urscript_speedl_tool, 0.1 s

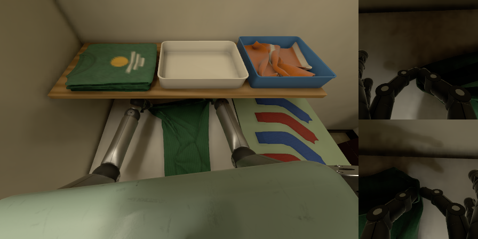R 216 698 605, 5 82 56, 99 -11 7, 0, tips 0 -9 146, 23 78 145, 0 9 148, -23 78 145. L -231 700 539, -6 83 56, 99 11 -5, 0, tips 0 7 144, 23 -78 145, 0 -4 148, -23 -78 146. Base. Head -6 59. Camera 1511, 0 86 52, 100 0 0

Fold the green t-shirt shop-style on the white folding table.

speedl(in_tool([0.025, 0.016, -0.005, 0.08, 0.06, -0.11]), a=5) # right
rq_move(255) # right
set_thumb([0.000, 0.000, 0.000]) # right
set_index([0.000, 0.000, 0.000]) # right
set_middle([0.000, 0.000, 0.000]) # right
set_ring([0.000, 0.000, 0.000]) # right
speedl(in_tool([0.000, -0.009, -0.022, 0.00, 0.00, 0.00]), a=5) # left
rq_move(254) # left
set_thumb([0.000, 0.000, 0.000]) # left
set_index([0.000, 0.000, 0.000]) # left
set_middle([0.000, 0.000, 0.000]) # left
set_ring([0.000, 0.000, 0.000]) # left
set_base([0.000, 0.000, 0.00])
set_head([0.00, 0.00])
